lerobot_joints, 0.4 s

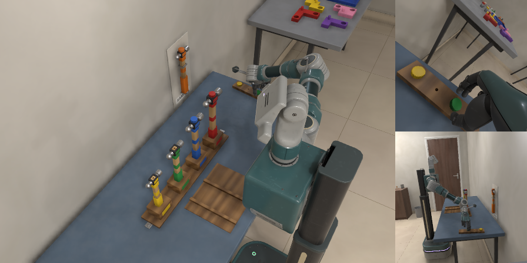R joints 91 78 -126 73 -126 58 -75, 438 -667 39, 1 -4 -100, 6 -100 4, 38, tips 15 20 124, 24 73 125, 7 74 125, -10 41 66, -21 39 60. Torso joints 614. Base. Camera -132 639 1304, 40 -54 -74, -83 -55 -4
{"j1.pos": 90.6, "j2.pos": 77.6, "j3.pos": -125.5, "j4.pos": 73.0, "j5.pos": -125.9, "j6.pos": 57.7, "j7.pos": -74.6, "grip.pos": 40, "thumb_x.pos": 14.5, "thumb_y.pos": 20.2, "thumb_z.pos": 124.3, "index_x.pos": 23.6, "index_y.pos": 73.2, "index_z.pos": 125.1, "middle_x.pos": 6.7, "middle_y.pos": 73.6, "middle_z.pos": 125.2, "ring_x.pos": -9.7, "ring_y.pos": 40.6, "ring_z.pos": 65.7, "little_x.pos": -21.4, "little_y.pos": 38.7, "little_z.pos": 59.8, "t1.pos": 614.5, "forward.pos": 0.0, "left.pos": 0.0, "turn_left.pos": 0.0}

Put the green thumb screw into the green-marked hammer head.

{"j1.pos": 89.1, "j2.pos": 76.6, "j3.pos": -125.8, "j4.pos": 71.8, "j5.pos": -125.6, "j6.pos": 56.3, "j7.pos": -73.5, "grip.pos": 31, "thumb_x.pos": 15.5, "thumb_y.pos": 27.6, "thumb_z.pos": 123.5, "index_x.pos": 23.6, "index_y.pos": 71.2, "index_z.pos": 125.1, "middle_x.pos": 6.3, "middle_y.pos": 69.7, "middle_z.pos": 124.4, "ring_x.pos": -9.6, "ring_y.pos": 40.0, "ring_z.pos": 64.5, "little_x.pos": -21.4, "little_y.pos": 39.7, "little_z.pos": 59.3, "t1.pos": 614.5, "forward.pos": -0.1, "left.pos": -0.1, "turn_left.pos": 0.0}
